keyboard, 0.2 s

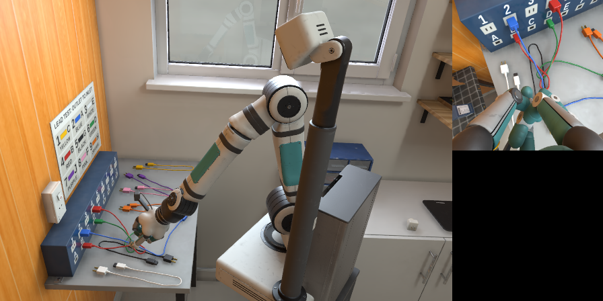R -248 818 896, -63 74 24, 78 58 25, 25, tips 0 24 109, -23 9 81, 17 23 147, 4 -8 128, -27 -9 146. Base. Camera 944, 3 48 88, 100 -5 0

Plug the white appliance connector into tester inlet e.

> a11 f34 s24 i1 q9 l5 z6
